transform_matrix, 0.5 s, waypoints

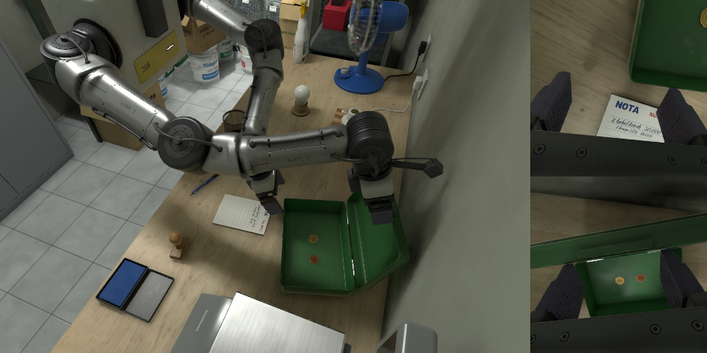R 767 -251 225, 33 10 -94, 29 -96 0, 82. L 525 -188 55, 39 9 -92, 28 -96 2, 93. Base. Camera 694 -706 750, -24 62 -75, 93 36 0
right matrix: 0.900 0.289 0.325 0.767 0.272 -0.957 0.100 -0.251 0.340 -0.001 -0.940 0.225; gripper: 0.082
left matrix: 0.877 0.283 0.389 0.525 0.268 -0.959 0.093 -0.188 0.399 0.023 -0.916 0.055; gripper: 0.093
base: 0.000 0.000 0.000

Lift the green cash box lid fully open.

right matrix: 0.900 0.289 0.325 0.721 0.272 -0.957 0.100 -0.267 0.340 -0.002 -0.940 0.247; gripper: 0.088
left matrix: 0.880 0.288 0.378 0.511 0.266 -0.958 0.111 -0.186 0.394 0.003 -0.919 0.082; gripper: 0.094
base: 0.000 0.001 0.000
